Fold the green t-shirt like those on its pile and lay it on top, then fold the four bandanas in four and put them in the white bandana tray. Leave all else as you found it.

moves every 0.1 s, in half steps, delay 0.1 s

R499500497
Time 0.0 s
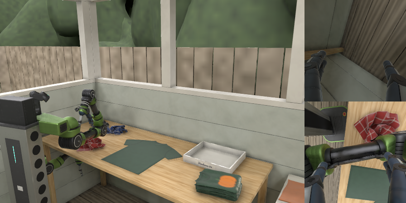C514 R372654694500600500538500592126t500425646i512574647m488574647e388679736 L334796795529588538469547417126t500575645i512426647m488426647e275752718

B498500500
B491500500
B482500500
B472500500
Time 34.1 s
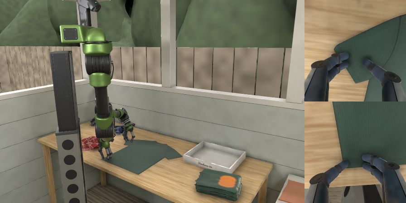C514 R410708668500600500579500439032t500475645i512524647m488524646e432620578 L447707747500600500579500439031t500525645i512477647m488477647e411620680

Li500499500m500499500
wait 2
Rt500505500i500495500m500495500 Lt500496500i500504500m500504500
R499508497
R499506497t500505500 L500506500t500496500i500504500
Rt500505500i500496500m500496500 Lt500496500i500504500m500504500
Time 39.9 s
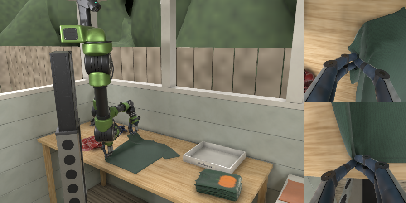C514 R414700665488599509578515440000t500494646i512507646m488506646e433621567 L459687738488599509578516440000t500506646i512495647m488495647e407621669

R517492484505500507500 L551480459505500507500
R516496486503500506500 L546488464503500506500
R515498490504500505500 L539492469504500505500
L527496478
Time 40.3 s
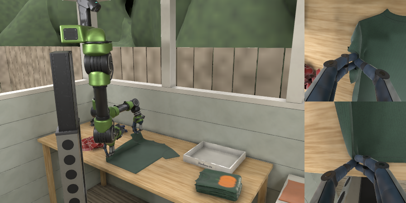C514 R417699663484598512578520440000t500494646i512507646m488506646e433621564 L466684732483598512577521440000t500506646i512495647m488495647e407621669

R505500496
hold
L501502498
hold
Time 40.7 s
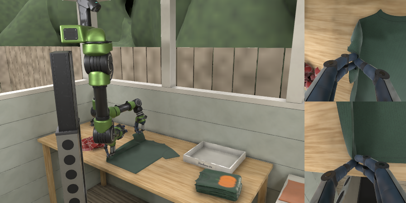C514 R418698662483598513578521441000t500494646i512507646m488506646e433621563 L469683730483598514577522440000t500506646i512495647m488495647e407621669

hold
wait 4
R505502496501500503500 L511502492501500503500
R508502493503500504500 L523502483
R513502489503500506500 L535504473504500505500
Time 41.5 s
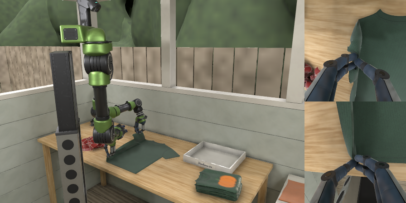C514 R418699662482597513577522441000t500494646i512507646m488506646e433621563 L470683729482597514577523440000t500506646i512495647m488495647e407621669

R514502487505500507500 L540506467504500505500
R516502486505500507500 L547510462505500507500
R517504484507500508500 L554516458505500507500
R520508483507500508500 L557526456507500508500
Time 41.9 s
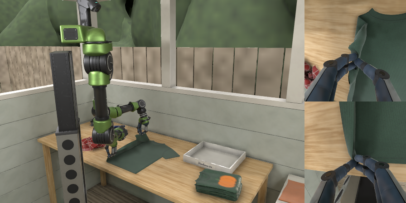C514 R420699660479597516576526441000t500494646i512507646m488506646e433621561 L476684724479596516576526441000t500506646i512495647m488495647e408621670

R520512483508500511500 L558538454509500509500
R520516483508500511500 L556546455509500509500
R519518485508500511500 L551554459509500509500
R515520488509500509500 L541558465507500508500
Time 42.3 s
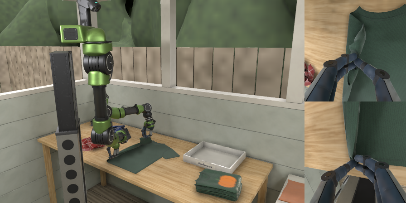C514 R423700658474594520575533442000t500494646i512507646m488506646e432621560 L485690718474594520575533442000t500506646i512495647m488495647e412621673

R512522490509500509500 L533560472507500508500
R508520493507500508500 L525556479507500508500
R505520496505500507500 L516552486505500507500
R504518497505500507500 L509548491503500506500
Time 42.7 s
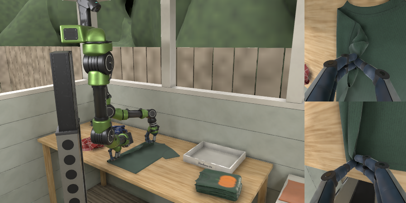C514 R425703656469592524573539444000t500494646i512507646m488506646e432621560 L490698713469592524573539444000t500506646i512495647m488495647e418620675

R501516498 L505540496504500505500
L502530496
L501516498
hold
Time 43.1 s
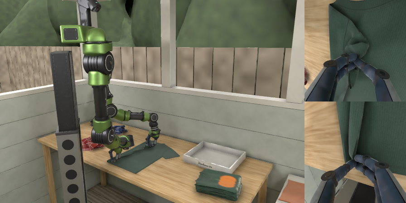C514 R426705656466591525572542445000t500494646i512507646m488506646e432621561 L491704713466591525572542445000t500506646i512495647m488495647e421620676

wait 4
L500502500
L500504500
hold
hold
hold
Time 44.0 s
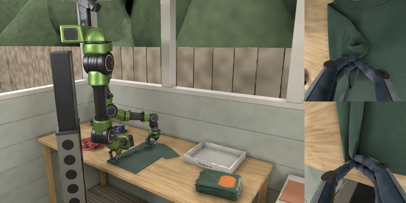C514 R426705656467591525572542445000t500494646i512507646m488506646e432621561 L491705713466591526572542445000t500506646i512495647m488495647e422620676

R498498499 L496490503
R497496501 L493480505
R497494501 L489474508
R496494503 L486474509
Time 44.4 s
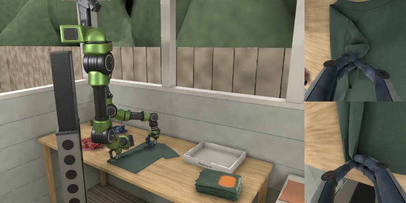C514 R425705656467591525572542445000t500494646i512507646m488506646e432621561 L491703713466591526572542445000t500506646i512495647m488495647e421620676

R496496503 L486482509
R496498503 L485492510
R495504502502500501500 L485508510
R495506502 L485518510
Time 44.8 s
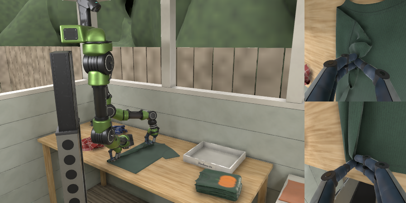C514 R425704657467591525572542445000t500494646i512507646m488506646e432621561 L489700715467591526572542445000t500506646i512495647m488495647e419620675

R496510503 L486528509
R496510503 L486532509
R497510501
hold
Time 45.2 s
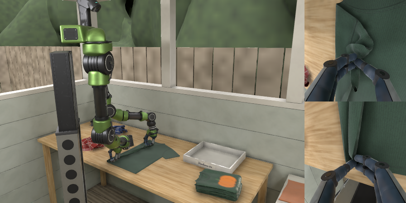C514 R425705657466590526572543445000t500494646i512507646m488506646e432621561 L486704716466591526572542445000t500506646i512495647m488495647e419620676

hold
L500504500
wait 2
R496494503 L493486505
R493488505 L485468510
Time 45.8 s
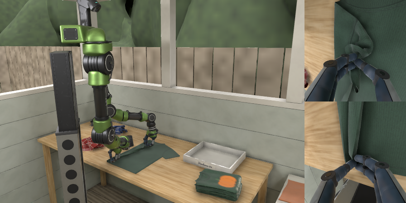C514 R424705657466590526572543445000t500494646i512507646m488506646e433621561 L486705716466591526572542445000t500506646i512495647m488495647e419620676

R489484508 L477454517
R486484509 L474450520
R486486509 L470450523
R485488510 L468452522
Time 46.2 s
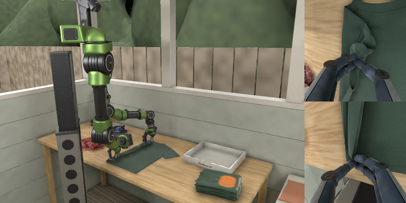C514 R423703658466590526572543445000t500494646i512507646m488506646e432621561 L483699719467591526572542445000t500506646i512495647m488495647e415621674

R483488511 L467456523
R482488513 L465458524
R481488515 L463460528
R481490515 L459462530
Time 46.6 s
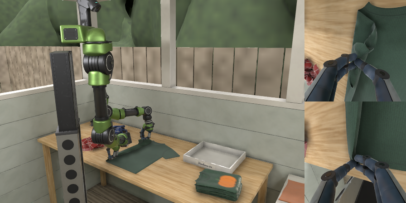C514 R421701660466591526572543445000t500494646i512507646m488506646e433621561 L479692722467591526572542445000t500506646i512495647m488495647e412621673

R485494512 L454464536
R490498506501500503500 L451466537
R496500503503500504500 L454470535
R501502498504500505500 L463476528
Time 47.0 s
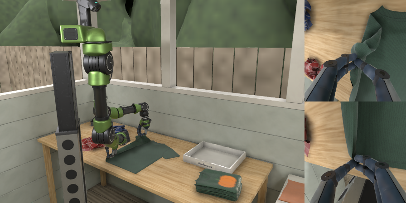C514 R418700662466590526572543445000t500494646i512507646m488506646e433621562 L471686728467591526572542445000t500506646i512495647m488495647e409621671

R504504497506500506500 L481488515503500504500
R506504494505500507500 L500500500505500507500
R508506493505500507500 L521514482508500511500
R509506491503500506500 L538524470510500512500
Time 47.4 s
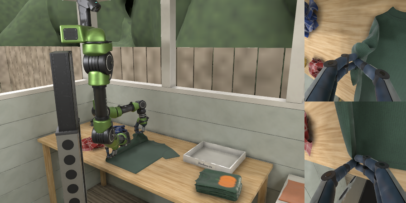C514 R419700662463589528570546446000t500494646i512507646m488506646e433621561 L468683730466590526571543445000t500506646i512495647m488495647e408621671

R509508491503500506500 L547532462510500512500
R511508492503500506500 L550536461510500512500
R511508492506500506500 L546538464507500508500
R512508490506500506500 L540540467
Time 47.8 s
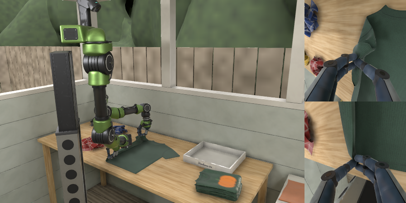C514 R420701660460587530569550447000t500494645i512507646m488506646e433621562 L474687726460586531568551447000t500506646i512495647m488495647e412621673

R510510490 L535542473
R510512490503500504500 L532544474500500500500
R510514490 L528548477
R512514490 L527550478
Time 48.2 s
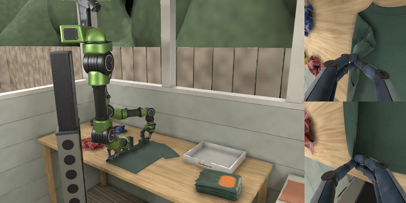C514 R422702659458585532567553448000t500494645i512507646m488506646e433621562 L480694721458585532567553448000t500506646i512495647m488495647e416620675

R515516490 L525556479
R513516489 L524554481
R509514491 L515542485
hold
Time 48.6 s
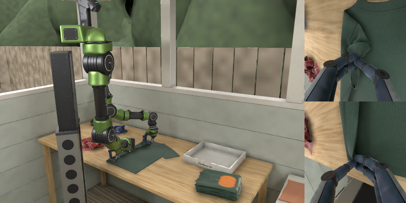C514 R424704657457584532567553448000t500494645i512507646m488506646e433621562 L485703718457584532567554448000t500506646i512495647m488495647e422620676

L502510496
hold
hold
R501502498498500499500
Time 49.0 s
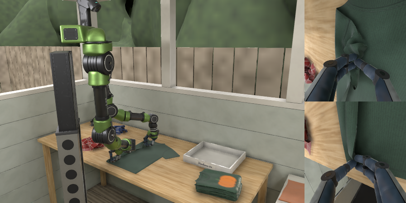C514 R425705657458585532567553448000t500494645i512507646m488506646e433621563 L485704717458585532567553448000t500506646i512495647m488495647e422620676

R501502498497500496500t500519489i500486493m500487493 L500500500497500496500t500480489i500515492m500514493
R501500498495500493500t500503496i500499498m500500498 L500500500495500493500t500496496i500500497m500500497
R498500499492500489500t500486499i500513500m500514500 L500500500492500489500t500513500i500485500m500486500
R498500499490500488500t500481501i500517501m500518501 L500500500490500488500t500515500i500482500m500482500
R498500499488500485500t500480501i500517501m500518501 L500500500490500485500t500520501i500482501m500481501
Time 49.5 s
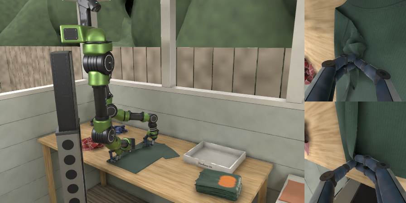C514 R425705657461587530569549447006t500488644i512512645m488512646e433621562 L486704717461587530569549447005t500511645i512489646m488489646e420620676

R500500500488500485500t500490501i500509501m500509501 L500500500488500485500t500511500i500490500m500490500
R500498500487500482500t500497500i500503500m500503500 L498498499487500482500t500505500i500496500m500497500
R500498500487500482500 L498498499485500481500
R500498500487500482500t500501500 L500498500487500482500m500500501
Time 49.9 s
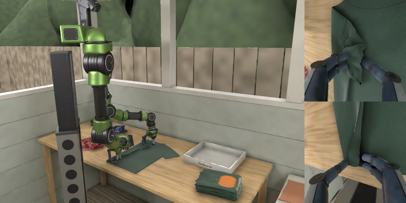C514 R425705657468592524573540444033t500474645i512524647m488524647e432621561 L486704717468592524573540444032t500525645i512476646m488476646e417620675

R500500500488500485500 L500500500488500485500t500496499i500503499m500502499
R500500500490500485500 L500500500490500485500t500500501i500501500m500501500
R500500500490500488500 L500500500490500488500m500501500
L500500500t500502501i500499501m500499501
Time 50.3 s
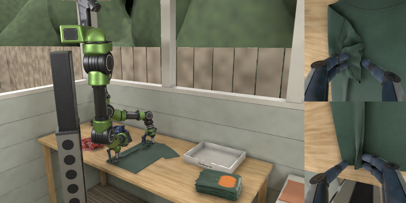C514 R425704656476596518576530442032t500475645i512524647m488524647e432621560 L486704717477596518576530442030t500524645i512477646m488477646e415621674

hold
hold
hold
hold
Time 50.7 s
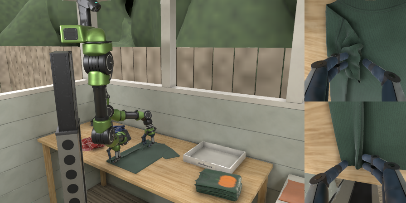C514 R425704656479596516576526441032t500475645i512524647m488524647e433621561 L486704716479596516576526441032t500525646i512476647m488476647e414621674

R504500497497500496500 L498504499497500496500
R508500493495500493500 L498506499493500492500
R512500490492500489500 L498508499490500488500
R514502487490500488500 L500510500490500485500
R516502486490500488500 L500512500488500485500
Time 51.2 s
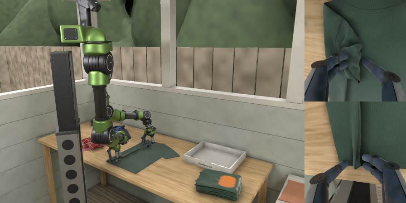C514 R427704655482598513577522441032t500475645i512524647m488524647e432621560 L486705716483598513577521440032t500525646i512476647m488476647e414621674

R518500483490500485500 L501512498487500482500
R521500482488500485500 L505510496487500482500
R521500482488500485500 L511508492489500483500
R519500485488500485500 L523506483490500485500
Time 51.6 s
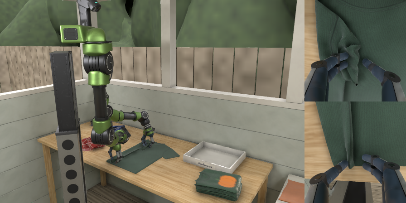C514 R430704652491599507579512440032t500475645i512524647m488524647e432621559 L487706716493600505579509439032t500525646i512476647m488476647e413621674

R519500485490500485500 L532506474490500488500
R518500487491500486500 L540504467491500491500
R515500488492500489500 L541504465493500492500
L532504474m500501499
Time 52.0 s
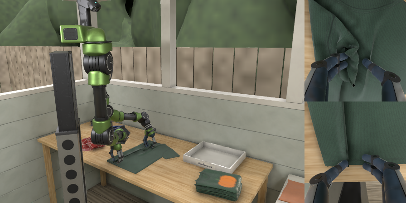C514 R433704650497600502579504439032t500475645i512524647m488524647e432621559 L492706712498600501579502439033t500525646i512476647m488475647e413621674

R505502496496500495500 Li500501499
hold
L502504496m500501500
hold
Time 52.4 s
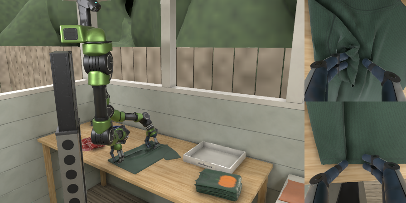C514 R434704650500600500579500439032t500475645i512524647m488524647e432621559 L495707710500600500579500439032t500525646i512476646m488476646e415621675

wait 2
Li500500501m500502501
hold
R503498499 L497504501
R507492495 L494504503
R511488492 L489504508
R513482489 L485504508m500501500
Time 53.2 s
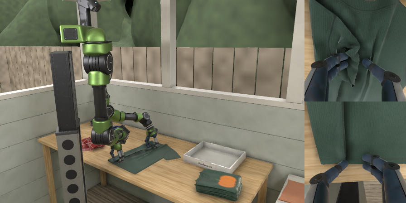C514 R434704649500600500579500439032t500475645i512524647m488524647e432621559 L495706710500600500579500439032t500525646i512477647m488477647e415621675

R515480488 L483506511
R517476484 L480506512i500498501m500499500
R518474483 L478504516m500498500
R520474483 L476504515i500497500m500497500
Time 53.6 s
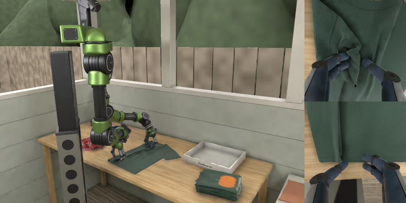C514 R437700647500600500579500439032t500475645i512524647m488524647e431621556 L493706712500600500579500439030t500525646i512478646m488479646e414621675

R520474483 L476504515
R519476485 L479504514i500496501m500496501
R516478486 L480504512i500496501
R515480490 L483504511
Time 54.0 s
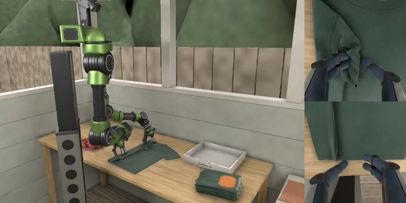C514 R440696645500600500579500439032t500475645i512524647m488524647e430620554 L490707714500600500579500439031t500525646i512477646m488477646e413621674

R511486492 L486504509m500497501
R507492495
Li500497501m500497501
hold
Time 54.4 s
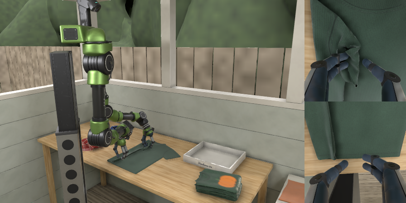C514 R442693644500600500579500439032t500475645i512524647m488524647e430620553 L488706715500600500579500439032t500525646i512476646m488477646e412621674

Li500497501m500496501
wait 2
R504502497 L498498499
R508500493 L501486498
R515500490 L505480496m500499500
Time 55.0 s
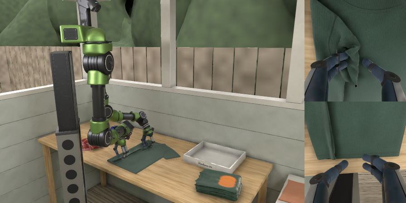C514 R442693643500600500579500439032t500475645i512524647m488524647e430620553 L488706715500600500579500439033t500525646i512476647m488474647e412621674

R516500486 L511480492m500501500
R520500483 L520484483i500501500m500502500
R522500480 L531490476i500502499
R526498480 L541492470
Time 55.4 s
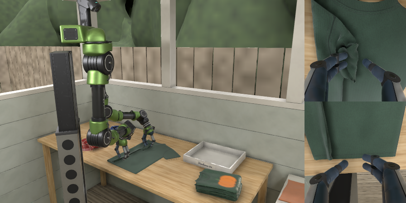C514 R445693641500600500579500439032t500475645i512524647m488524647e429620552 L490703714500600500579500439034t500525646i512474647m488475647e412621673

R527498478 L548494464m500501499
R530498477 L550492461i500501500
R531498476 L550488461
R533498477 L546484461
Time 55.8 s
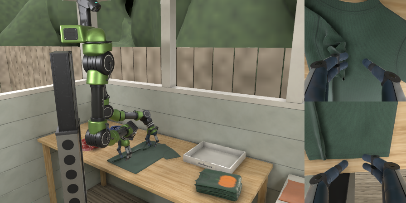C514 R450692637500600500579500439032t500475645i512524647m488524647e427620551 L498702708500600500579500439032t500525646i512476647m488476646e414621674

R531498476 L545478463
R531498476 L543474466
R528500477 L539472469
R527500478 L535472473
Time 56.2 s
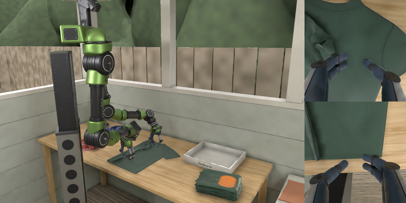C514 R454692634500600500579500439032t500475645i512524647m488524647e426620551 L504698703500600500579500439032t500525646i512476647m488476646e416620675

R524500481 L531472476
R521500482 L528472477
R520500483 L525472479
R514500487 L520478483
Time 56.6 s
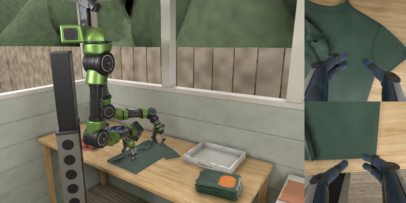C514 R458692631500600500579500439032t500475645i512524647m488524647e425620551 L509694699500600500579500439032t500525646i512476647m488476646e418620675

L512486490
R504500497
hold
hold
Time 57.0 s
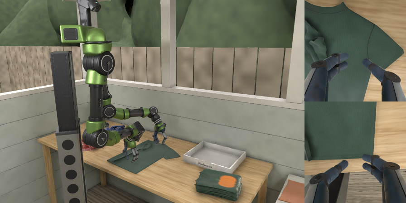C514 R460691630500600500579500439032t500475645i512524647m488524647e424620551 L511691697500600500579500439032t500525646i512476647m488476646e419620675

hold
R501502498t500501500i500499500m500499500 L504502497t500498499i500501500
R506506494t500502500i500498500m500498500 L518502487t500495499i500505500m500504500
R510510490t500508498i500494499m500494499 L536502474t500495500
R513516484t500502500i500498500m500498500 L552504462t500497500m500504500
R517518480t500507498i500494499m500494499 L562504456t500496499i500503499
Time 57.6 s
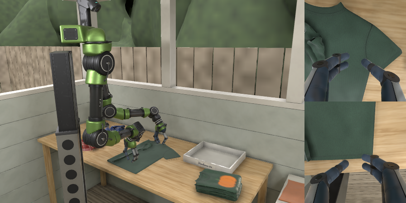C514 R460692630500600500579500439027t500478645i512522646m488522646e424620551 L513692696500600500579500439025t500522645i512480647m488478646e421620675

R518522478t500498501i500501500m500501500 L571508452t500499500i500501500
R520526479 L573510448i500499500
R518530483 L575514449t500501501i500499501
R516532483 L572518450
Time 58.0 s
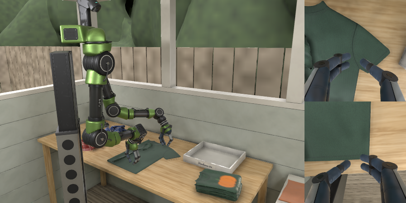C514 R464695626500600500579500439024t500479645i512521646m488520646e424620552 L525693688500600500579500439022t500520645i512481646m488480646e431618677

R512534486 L567522454
R509536487 L560526459
R507536490 L552536466
R506534494 L542546472
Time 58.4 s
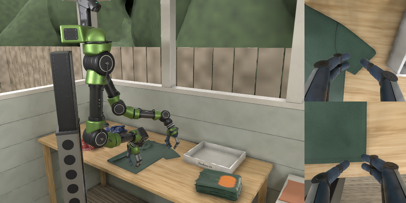C514 R466700624500600500579500439026t500478645i512521646m488521646e424620553 L535696682499600500579500439023t500520646i512480647m488481646e440615677

R502532496 L534556479
R501528498 L525556484
R501522498 L515544490
hold
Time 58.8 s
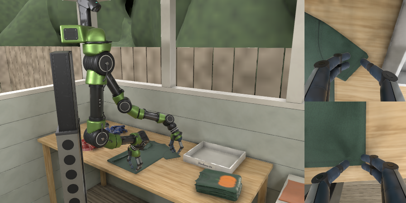C514 R466705623500600500579500439026t500478645i512521646m488521646e425620554 L541703678499600500579500439023t500520646i512480647m488481646e450611677

hold
hold
L500500500
hold
